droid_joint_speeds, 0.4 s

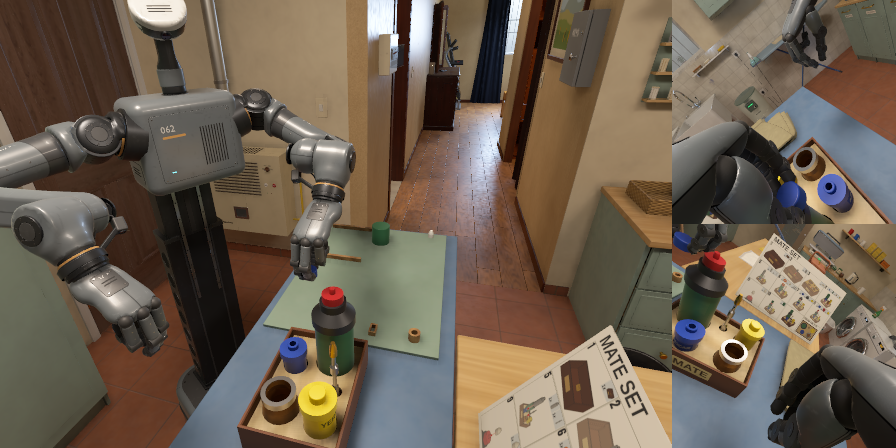R joints 25 83 -28 117 71 -53 21, 578 -319 244, 1 0 -100, 94 34 1, 5, tips 16 36 124, 24 58 125, 6 58 125, -13 40 66. L joints 57 33 -43 93 69 -69 -6, 623 -24 258, 2 -5 -100, -44 90 -5, 21, tips 17 -26 124, 25 -65 125, 6 -62 125, -14 -42 57. Torso joints 799. Base. Camera 1106 -379 663, -66 59 -46, 68 73 -4

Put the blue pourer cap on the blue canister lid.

[0.00, 0.00, 0.00, 0.00, 0.00, 0.00, 0.00, 0.94, 0.000, 0.000, 0.000, 0.000, 0.000, 0.000, 0.000, 0.000, 0.000, 0.000, 0.000, 0.000, 0.17, -0.37, -0.15, -0.47, 0.05, 0.13, -0.30, 0.94, 0.000, -0.001, -0.002, 0.000, 0.004, -0.001, 0.000, 0.002, -0.002, 0.000, 0.000, 0.000, 0.000, 0.000, 0.000, 0.000]
